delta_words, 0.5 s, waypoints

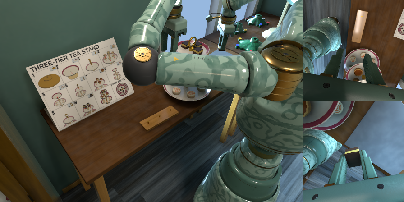R 349 522 986, 1 100 0, -2 0 100, 26. L 59 377 681, 0 100 0, -57 0 82, 41. Base. Camera 752, 0 67 74, 100 0 0

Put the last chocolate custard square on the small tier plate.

R left 108 up 118 near 60 ccw 19 close 1 L right 0 tipaway 0 B500500500
